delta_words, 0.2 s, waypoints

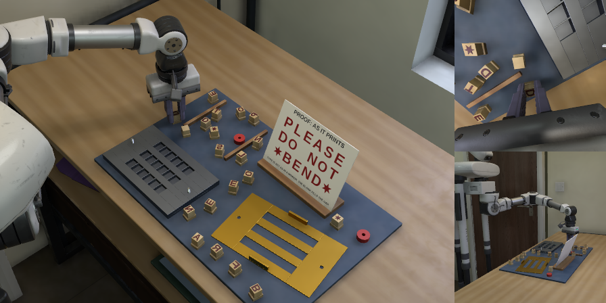R -120 1007 1096, 0 100 0, -92 0 -38, 16. Base. Camera 1036, 0 72 70, 100 0 0

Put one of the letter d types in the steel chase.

R right 1 up 14 near 1 tipaway 0 close 16 B500500500
